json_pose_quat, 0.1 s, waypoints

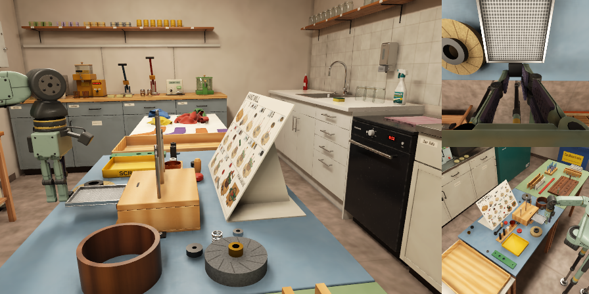R 488 -184 68, -1 1 -100, -13 -99 -1, 23. Base. Camera 683 -918 337, 25 94 -25, 97 -26 -1
{"arm": {"position": [0.488, -0.184, 0.068], "rotation": [0.003, -0.998, 0.066, 0.005], "gripper": 0.023}, "base": [0.000, 0.000, 0.000]}

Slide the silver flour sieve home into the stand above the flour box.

{"arm": {"position": [0.511, -0.186, 0.064], "rotation": [0.001, -0.998, 0.065, 0.008], "gripper": 0.001}}
